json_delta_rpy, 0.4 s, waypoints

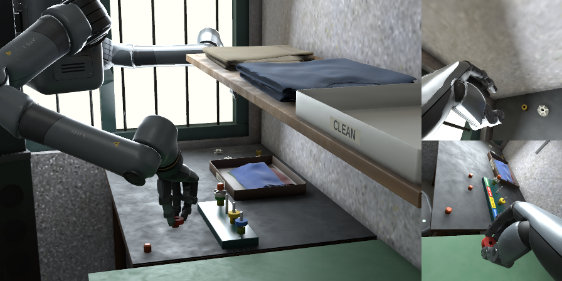R 140 -458 136, 0 -2 -100, 81 59 -1, 19, tips 17 28 123, 25 62 124, 6 64 124, -14 43 56. L 744 202 234, 13 2 -99, -98 -15 -13, 35, tips 17 -21 124, 26 -73 125, 6 -72 125, -13 -40 66. Base. Camera -443 -1588 633, 49 83 -26, 86 -51 -1

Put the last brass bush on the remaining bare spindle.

{"right": {"position": {"x": 0.4, "y": 0.3, "z": 0.8}, "grip": 0.04, "thumb": {"thumb_x": 1.0, "thumb_y": 19.0, "thumb_z": -5.0}, "index": {"index_x": -1.0, "index_y": -9.4, "index_z": -3.1}, "middle": {"middle_x": 0.0, "middle_y": -9.8, "middle_z": -3.9}, "ring": {"ring_x": 0.1, "ring_y": 0.0, "ring_z": -0.1}}, "left": {"position": {"x": 0.4, "y": 0.5, "z": -95.2}, "rotation": {"roll": 0.0, "pitch": -0.1, "yaw": 0.0}, "thumb": {"thumb_x": -0.1, "thumb_y": -0.5, "thumb_z": 0.0}, "index": {"index_x": 0.1, "index_y": 0.0, "index_z": 0.2}, "middle": {"middle_x": 0.0, "middle_y": -0.2, "middle_z": 0.1}, "ring": {"ring_x": 0.0, "ring_y": 0.0, "ring_z": -0.1}}}
